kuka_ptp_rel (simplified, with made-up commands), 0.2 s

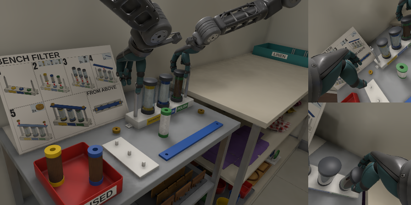R joints -7 39 -64 108 -30 -67 93, 262 -152 172, 0 0 -100, 98 -21 0, 64, tips 15 7 125, 23 86 126, 7 86 125, -10 40 65. L joints -19 59 -63 123 -38 -52 88, 175 194 217, 0 -1 -100, -98 17 0, 54, tips 15 -12 125, 24 -81 126, 7 -82 125, -10 -41 66. Torso joints 714. Base. Camera -324 630 487, 61 -66 -44, -70 -71 9

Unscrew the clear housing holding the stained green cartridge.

R: PTP_REL {A1 -2.91, A2 -9.38, A3 5.83, A4 -3.65, A5 -1.12, A6 -13.32, A7 11.64}
R: SET_ring({ring_x 0.0, ring_y 0.2, ring_z 1.1})
L: PTP_REL {A1 -0.05, A2 0.08, A3 0.00, A4 0.07, A5 -0.02, A6 -0.03, A7 0.03}
L: GRIP(53.8)
